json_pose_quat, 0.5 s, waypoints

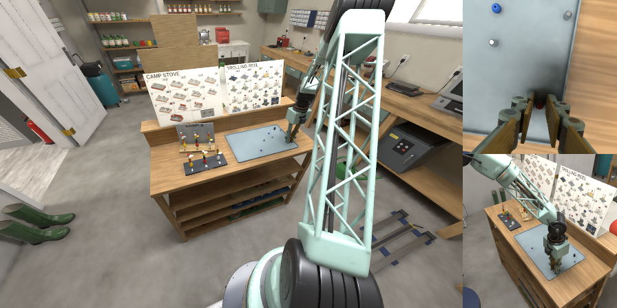R 724 -508 880, 0 0 -100, 0 -100 0, 22. Camera 57 182 1582, 67 -24 -70, -34 -94 0
{"arm": {"position": [0.724, -0.508, 0.880], "rotation": [0.000, -1.000, 0.001, 0.002], "gripper": 0.022}}

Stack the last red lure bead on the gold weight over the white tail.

{"arm": {"position": [0.724, -0.508, 0.882], "rotation": [-0.002, -1.000, 0.002, 0.000], "gripper": 0.009}}
